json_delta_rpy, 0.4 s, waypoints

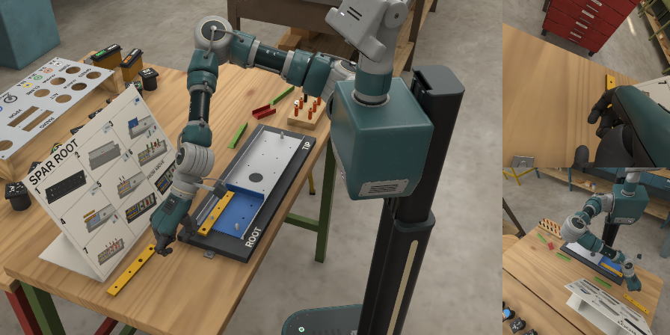R 497 66 36, -6 3 -100, 77 64 -3, 18, tips 17 24 107, 17 70 108, 6 44 74, -10 40 66, -22 40 59. Base. Camera 415 948 1013, -8 -76 -64, -99 11 0

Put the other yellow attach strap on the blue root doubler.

{"arm": {"position": {"x": 32.1, "y": 16.5, "z": 0.0}, "rotation": {"roll": -0.1, "pitch": -1.9, "yaw": -24.8}, "thumb": {"thumb_x": -0.3, "thumb_y": -0.7, "thumb_z": -0.3}, "index": {"index_x": 0.1, "index_y": 0.5, "index_z": -0.1}, "middle": {"middle_x": 0.0, "middle_y": 0.0, "middle_z": 0.1}, "ring": {"ring_x": 0.0, "ring_y": 0.1, "ring_z": -0.3}, "little": {"little_x": 0.1, "little_y": 0.0, "little_z": 0.1}}, "base": {"forward": 0.1, "left": 0.1, "turn_left": 0.0}}
